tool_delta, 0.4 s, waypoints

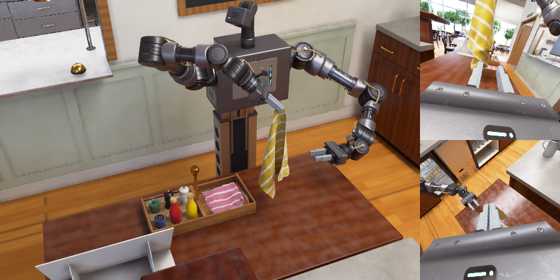R 214 807 1340, 74 64 -18, -24 0 -97, 2. L 384 1100 1431, -95 -12 -30, -30 0 95, 31. Base. Camera 1272, -3 57 82, 100 4 0

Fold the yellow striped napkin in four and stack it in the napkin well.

R498493497526501479502 L500500500500500500500 B500500500
